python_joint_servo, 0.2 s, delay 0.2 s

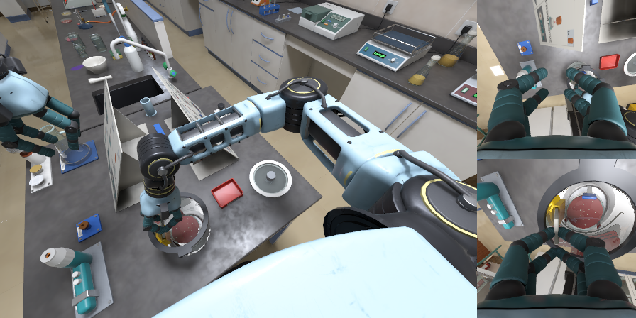R joints 82 18 -94 108 -91 67 1, 328 83 1067, -15 32 -94, -5 -95 -32, 0, tips 19 -8 130, 19 8 130, -19 5 130, -19 -5 130. L joints 115 40 -97 91 -71 99 -43, 491 178 1271, 0 0 -100, -6 -100 0, 26, tips 19 21 131, 19 -21 131, -19 -21 131, -19 21 131. Torso joints 853. Base. Camera 120 -31 1542, 52 -26 -82, -45 -89 0
right.servo_j([1.424, 0.307, -1.642, 1.891, -1.588, 1.177, 0.014])
right.gripper.move(0.000)
right.move_thumb(0.019, -0.008, 0.130)
right.move_index(0.019, 0.008, 0.130)
right.move_middle(-0.019, 0.005, 0.130)
right.move_ring(-0.019, -0.005, 0.130)
left.servo_j([2.007, 0.701, -1.687, 1.581, -1.237, 1.735, -0.745])
left.gripper.move(0.026)
left.move_thumb(0.019, 0.021, 0.131)
left.move_index(0.019, -0.021, 0.131)
left.move_middle(-0.019, -0.021, 0.131)
left.move_ring(-0.019, 0.021, 0.131)
torso.move(0.853)
base.move(0.000, 0.000, 0.000)

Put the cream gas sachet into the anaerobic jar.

right.servo_j([1.424, 0.285, -1.648, 1.856, -1.584, 1.190, 0.004])
right.move_thumb(0.019, 0.016, 0.116)
right.move_index(0.019, -0.031, 0.097)
right.move_middle(-0.019, -0.030, 0.101)
right.move_ring(-0.019, 0.030, 0.101)
left.gripper.move(0.025)
left.move_index(0.019, -0.020, 0.131)
left.move_ring(-0.019, 0.020, 0.131)
